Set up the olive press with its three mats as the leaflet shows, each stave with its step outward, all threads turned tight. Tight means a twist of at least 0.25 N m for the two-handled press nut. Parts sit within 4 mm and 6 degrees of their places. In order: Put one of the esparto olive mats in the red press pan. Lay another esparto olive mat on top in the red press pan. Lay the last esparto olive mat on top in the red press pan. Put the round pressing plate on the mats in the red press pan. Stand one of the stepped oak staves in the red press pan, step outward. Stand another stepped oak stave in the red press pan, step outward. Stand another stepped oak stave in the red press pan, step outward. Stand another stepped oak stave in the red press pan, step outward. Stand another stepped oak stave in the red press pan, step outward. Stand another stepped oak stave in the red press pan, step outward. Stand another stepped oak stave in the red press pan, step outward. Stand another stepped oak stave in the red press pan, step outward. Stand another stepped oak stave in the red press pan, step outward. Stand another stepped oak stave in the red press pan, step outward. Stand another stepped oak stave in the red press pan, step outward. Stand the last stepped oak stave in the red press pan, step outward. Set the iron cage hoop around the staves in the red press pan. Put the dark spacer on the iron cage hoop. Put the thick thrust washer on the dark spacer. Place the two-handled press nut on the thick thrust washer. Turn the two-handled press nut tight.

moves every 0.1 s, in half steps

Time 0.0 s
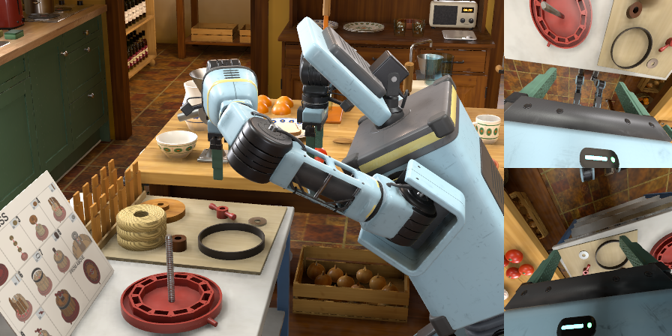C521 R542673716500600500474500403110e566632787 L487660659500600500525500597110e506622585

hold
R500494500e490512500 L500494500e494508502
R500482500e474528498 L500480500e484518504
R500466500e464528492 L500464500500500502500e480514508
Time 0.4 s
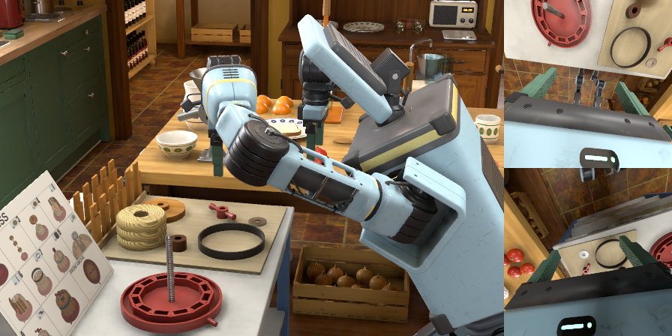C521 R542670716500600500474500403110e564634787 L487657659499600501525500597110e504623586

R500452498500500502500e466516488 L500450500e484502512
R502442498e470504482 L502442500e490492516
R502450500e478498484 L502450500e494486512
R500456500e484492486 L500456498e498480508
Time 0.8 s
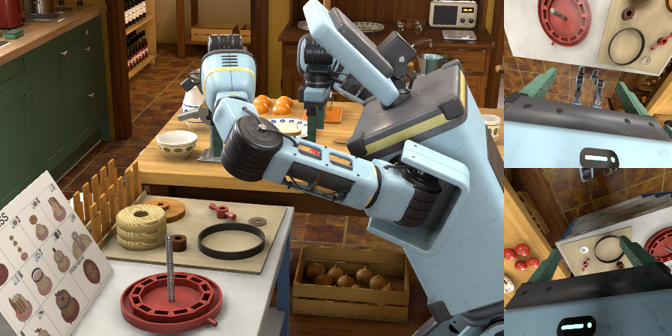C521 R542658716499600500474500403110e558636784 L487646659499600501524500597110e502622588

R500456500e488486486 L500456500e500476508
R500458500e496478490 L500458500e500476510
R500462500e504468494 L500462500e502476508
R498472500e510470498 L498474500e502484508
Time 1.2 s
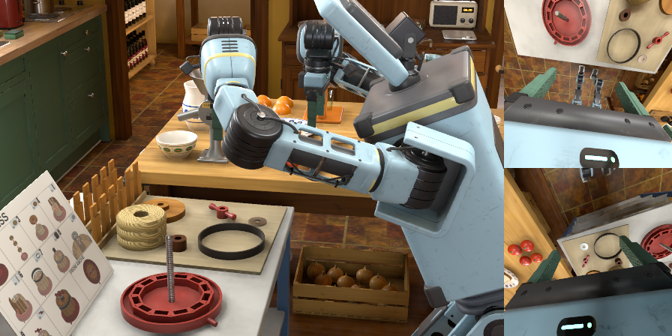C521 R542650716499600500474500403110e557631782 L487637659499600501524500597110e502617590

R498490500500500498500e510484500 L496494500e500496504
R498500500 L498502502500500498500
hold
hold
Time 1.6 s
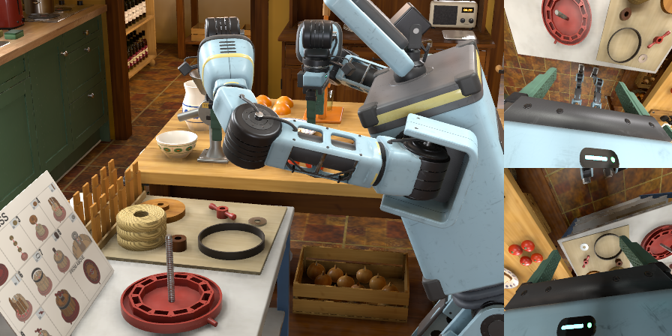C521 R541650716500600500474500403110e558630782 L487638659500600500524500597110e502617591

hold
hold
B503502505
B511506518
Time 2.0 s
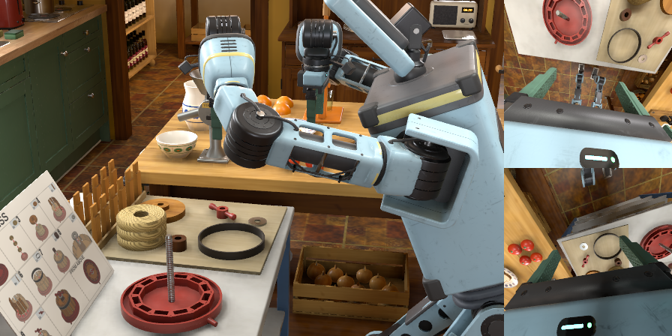C521 R541649715499600500475500403110e557629781 L486637658500600500523500597110e502616590

L496500498 B521512534
B530518549
B537523560
B541526567
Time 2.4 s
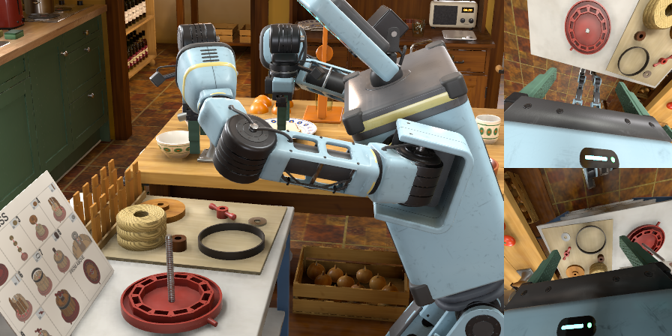C521 R517649698500600500490500400110e528629769 L472637633500600500508500600110e499616572

B543527570
B542526569
B538524563
B532520554
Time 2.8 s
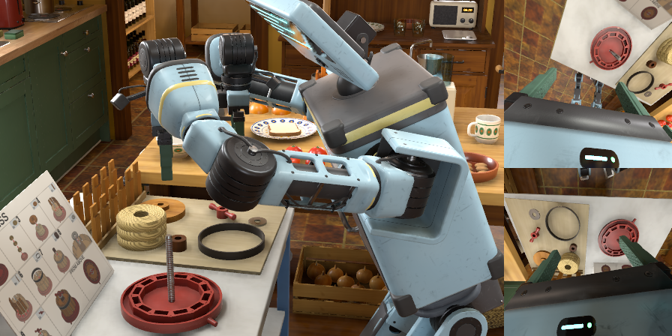C521 R491649671500600500510500401110e487629742 L459637598500600501488499599110e498616544

B524515541
R505498504 B515509526
hold
hold
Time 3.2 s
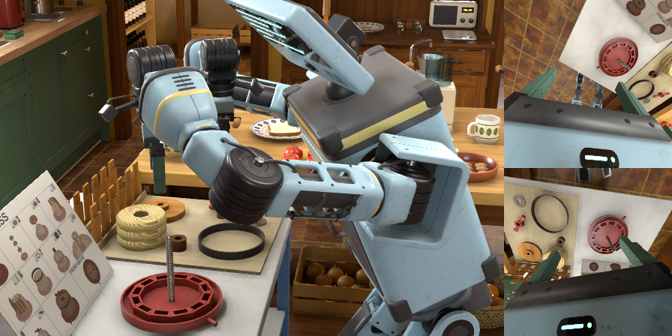C521 R484649661500600500516500401110e472629728 L457637587500600501482499598110e500616532

hold
hold
hold
hold
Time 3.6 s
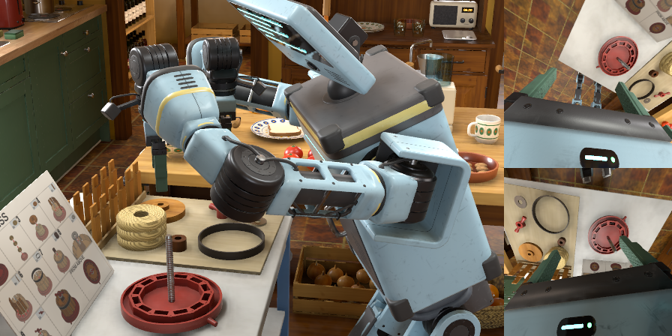C521 R484649662500600500516500401110e472629729 L458637588500600500482500598110e500616532

hold
hold
R487510514500516496460e514492528 L518508479e519492471
R472522529502534490460e529482554 L537516455e544482441
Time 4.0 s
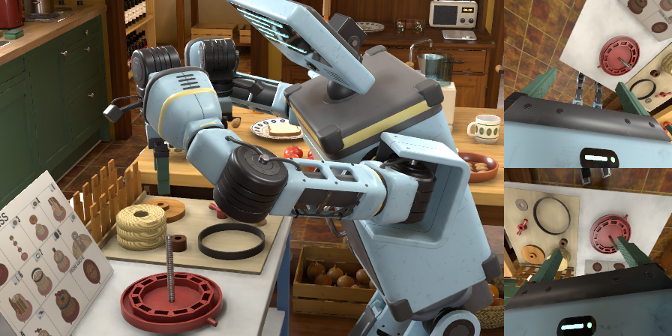C521 R482651664502600500508500400094e473629731 L460638585500600500482500598110e502616530

R461532544501550483460e544480574 L559522432e570472417
R453540551500560480469e552484580 L570526422e592464412
R444546558497568477500e552498575 L576532413e601476409
R442544557493570477500e547518562 L576532413e597502418
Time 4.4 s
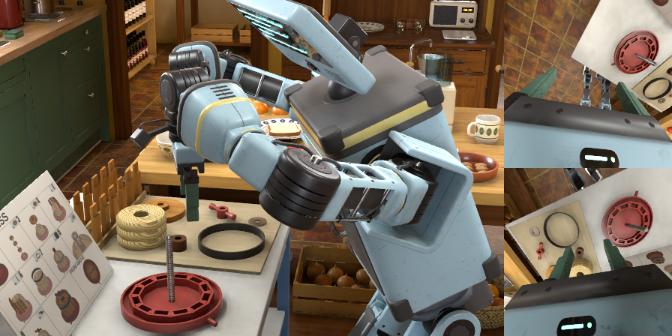C521 R472660675517598495464502407056e483626747 L475644568499600500482500598110e520610512

R437546558490572478500e547530558 L576530411e595526424
R438548556489572480500 L576532411e594540432
R436546555486572483500 L576532411e599544439
R436546555483572484500 L576532411e603544449
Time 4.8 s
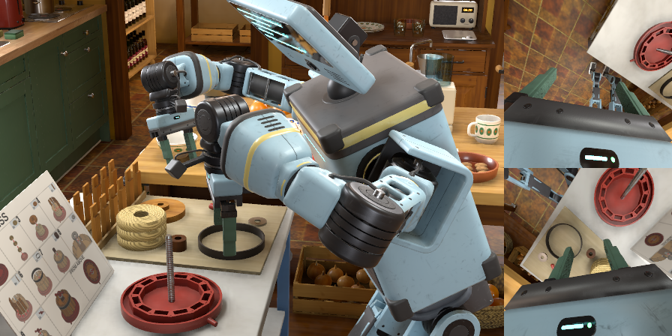C521 R459670687523594474421503438056e493632758 L491651549499600501482499598110e541617497

R434546556482570487500 L576532411e611546457
R432546555481572489500 L576532411
R430544554477572492500 L575530415
R427544555476570496500 L570528422
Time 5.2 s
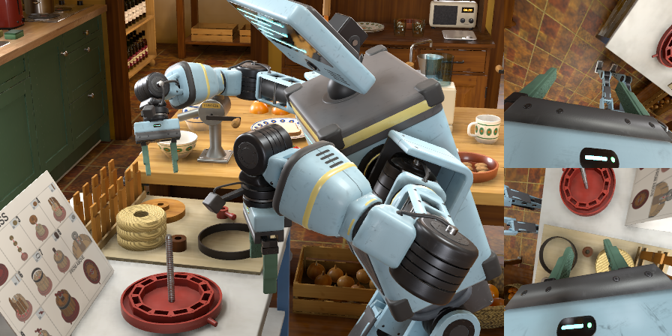C521 R444679699510586450401504486056e502638766 L508658530499600500482499598110e565628489

R426544559477570498500 L556522437
R423546560478572501500 L540516454
R423546560476572505500 L519508476
R426544559477568507500 L506502492
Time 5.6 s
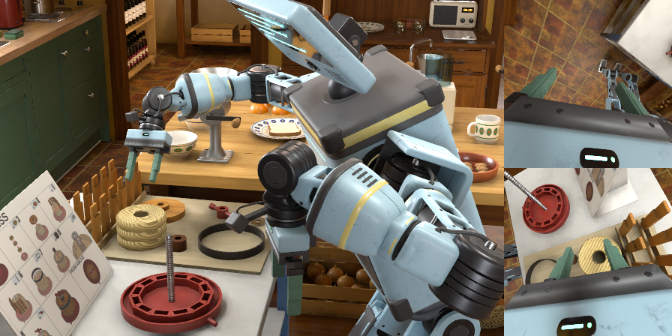C521 R428689712480576439407505537056e511641771 L515661522499600500482500598110e580634489

R435548552483560510500
R448556543487548510500
R468556523492530508500
R485550509496514505500
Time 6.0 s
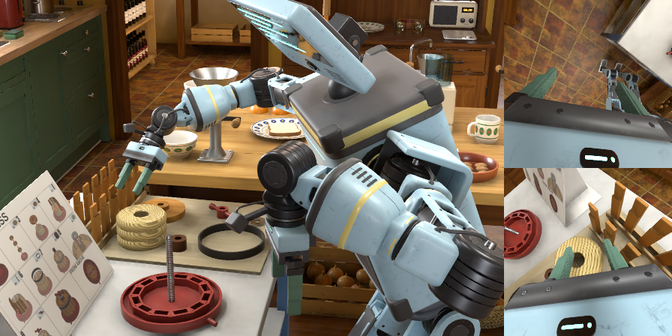C521 R419701720458570442422505563056e514643772 L515661522500600500482500598110e579634489

R496532500
hold
hold
hold
hold
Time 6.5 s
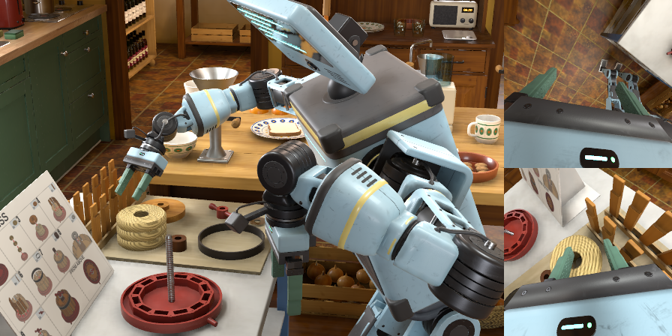C521 R419703720457569442423505563056e514645772 L515661522500600500482500598110e579634489

R503522499
R504544500
R504550500
R502542501
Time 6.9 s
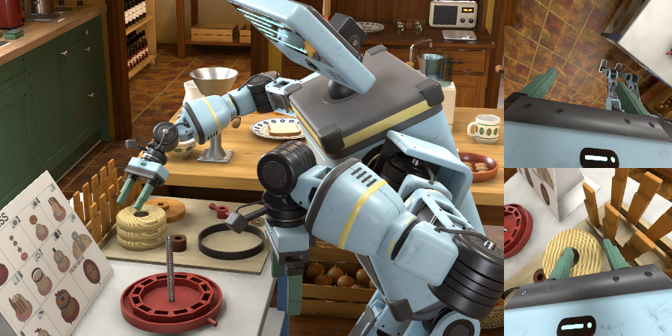C521 R419711720457569442422505563056e513647771 L515661522500600500482500598110e579634489

R502526501501500498500
hold
R500500500500500500500
R500500500500500500460
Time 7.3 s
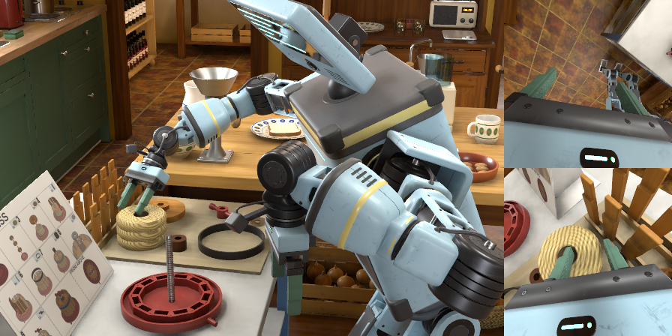C521 R420714720457569442422505563055e512648770 L515661522500600500482500598110e579634489

R499500502500500500460
R500498500500500500460
R500500500500500500490
R500500500500500500490
R500500500500500500490
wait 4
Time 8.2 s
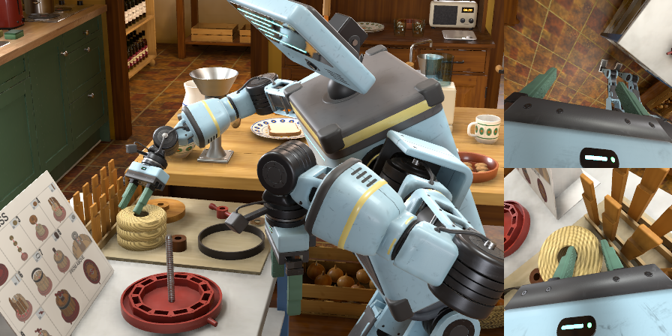C521 R420714720458570442422505563046e512648770 L515661522500600500482500598110e579634489

R500484500
R500464500
R499442497499498502500
R502432490500496500500
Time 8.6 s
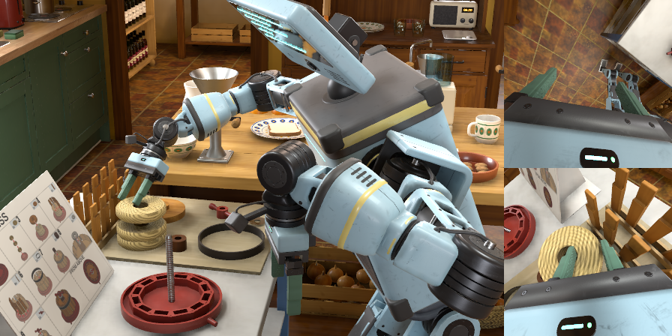C521 R420706720458570442422505562046e513646771 L515661522500600500482500598110e579634489

R511434465498486499500
R518440436498472499500
R527452405500458500500e467494485
R532456383500450500500
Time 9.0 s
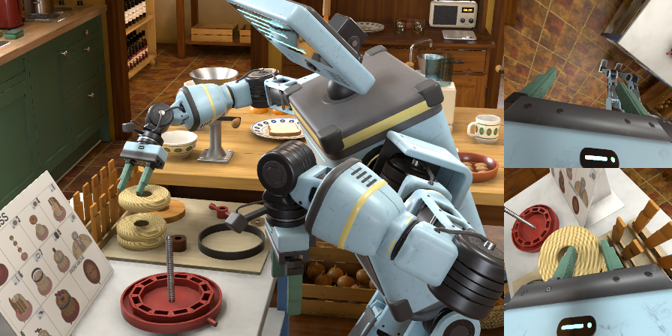C521 R424694705472570434410505543046e510644770 L515661522500600500482500598110e579634489

R538458375498448499500
R540458375498446499500
R540462380500446500500
R537460381500446500500
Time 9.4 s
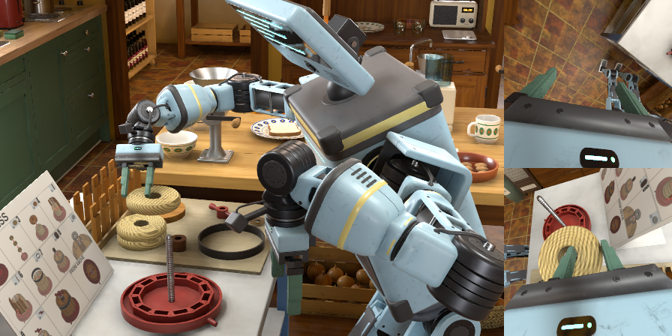C521 R432685678500570428400505504046e497645762 L515661522500600500482500598110e579634489

R536460385498448499500
R534464395498452499500e432494431
R528472416500462500500
R520480441500474500500
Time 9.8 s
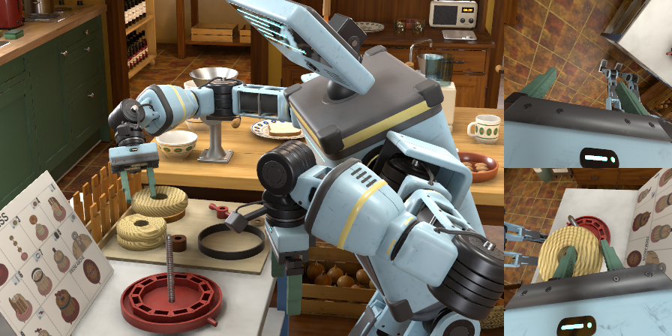C521 R439679658523570432404505472046e483644748 L515661522500600500482500598110e579634489

R508490471498486499500
hold
R500498500
R502500501
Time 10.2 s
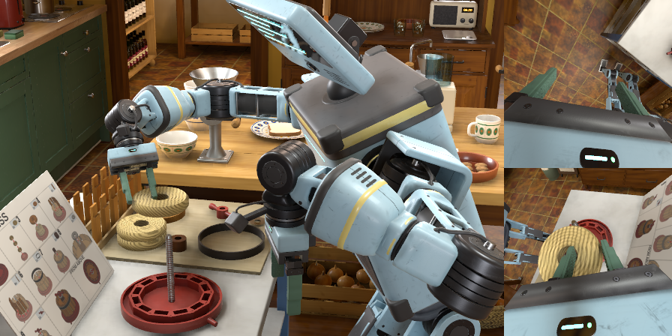C521 R439678655526569432405505468046e481644745 L515661522500600500482500598110e579634489

R502500496
R505500474503500499500
R514502445
R521504418502500501500
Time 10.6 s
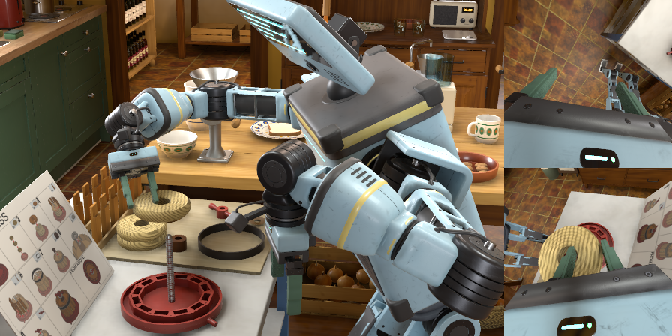C521 R441678648526570433405505468046e479644742 L515661522500600500482500598110e579634489

R522506405502500501500
R522512411502500501500
R516524428e478502455
R509544460
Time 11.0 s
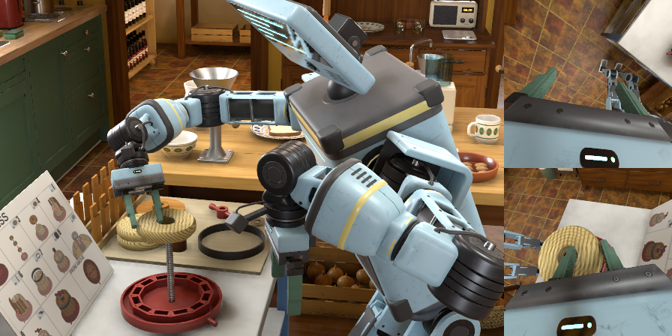C521 R445683630525571434405504468046e473645731 L515661522500600500482500598110e579634489

R503558488
R502574501
R499578502
R499590502 L500500500
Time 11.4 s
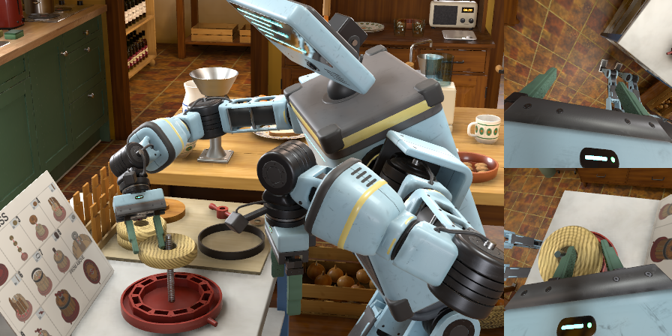C521 R445699630525571434405504468046e474652730 L515661522500600500482500598110e579634489

R499598502
R504590502
R505574502
R503556503e505520493
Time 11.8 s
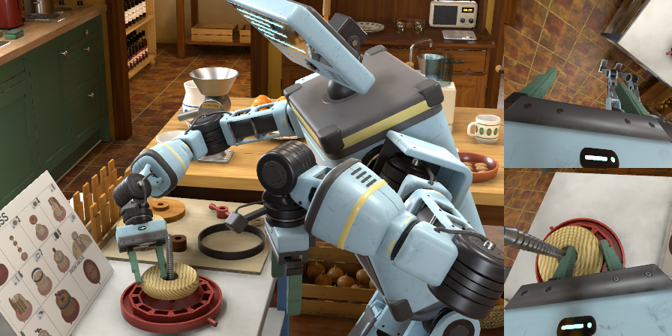C521 R446717630526571434405505468046e475662727 L515661522500600500482500598110e579634489

R504544502
R502538501
R502532501
R502518501
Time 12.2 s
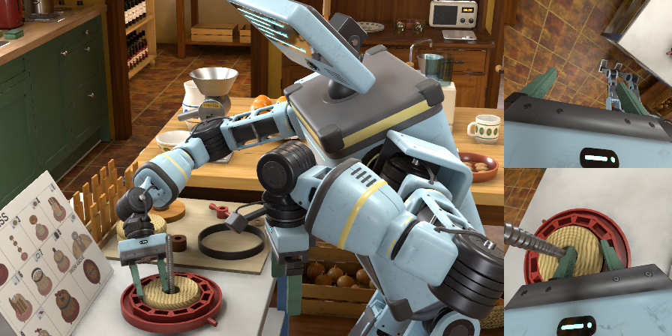C521 R446725630526571434405505468046e476665726 L515661522500600500482500598110e579634489

R500504500
hold
hold
R500500500500500500510
R500500500500500500506
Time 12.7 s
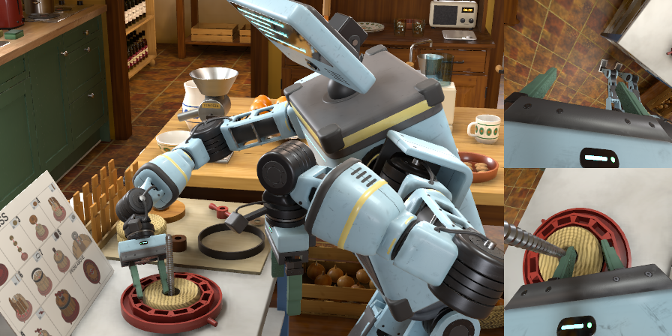C521 R446725630525571434405504468047e476666726 L515661522500600500482500598110e579634489

hold
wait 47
R497492507
R491478520
R483458543502500501500
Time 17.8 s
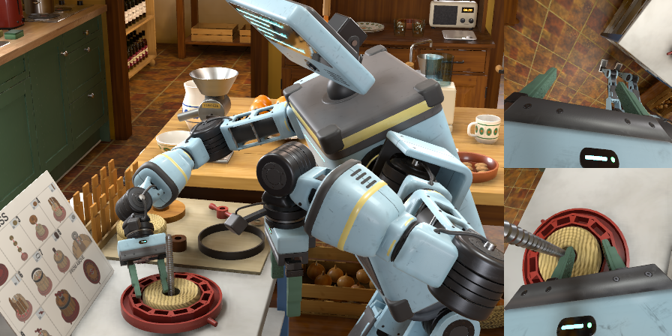C521 R445723632524571433405504469052e476666727 L515661521500600500482500598110e579634489

R477442571
R475450581501506498503
R472456588499518497500
R471462596501536498500
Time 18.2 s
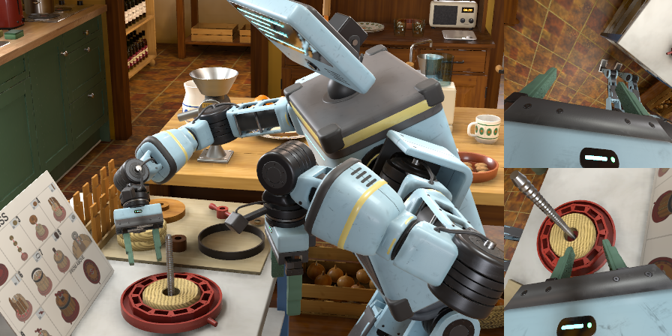C521 R439712650519571432403505478052e481659739 L515661522500600500482500598110e579634489

R473472606500556500500e565462601
R476480609498568499500
R477484612498572499500
R476484614498574499500
